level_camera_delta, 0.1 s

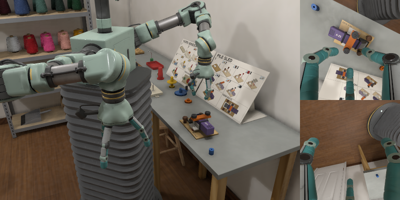R -103 442 613, 0 100 0, 37 0 93, 142, tips 0 -82 147, 71 41 147, -71 41 147. L 235 527 1134, 0 100 0, -97 0 24, 60, tips 0 38 147, 33 -19 147, -32 -19 146. Base. Camera 732, -1 44 90, 100 3 0

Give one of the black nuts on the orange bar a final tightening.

R500500500 L491480496500500500501t500500500i500500500m500500500 B500500500
